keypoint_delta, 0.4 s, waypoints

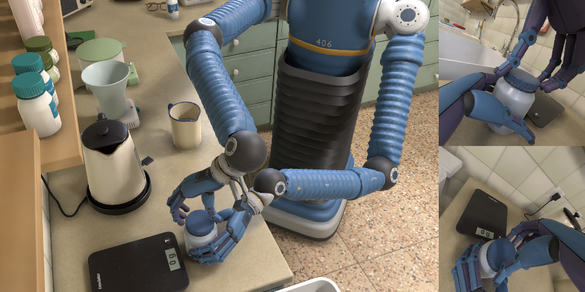R -57 791 617, 0 100 0, -99 0 11, 72, tips 9 0 143, 27 88 142, 7 87 142, -10 81 138. L -79 867 627, -93 34 -11, -8 9 99, 90, tips 13 6 143, 24 -98 142, 6 -99 142, -10 -103 137. Camera 1724, -1 67 74, 100 2 0

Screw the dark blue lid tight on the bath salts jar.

R504466510511501491475496486t506489498i496506500m500507500r500512500 L501500499497503524502497471t501520496i499488500m500488500r500491500
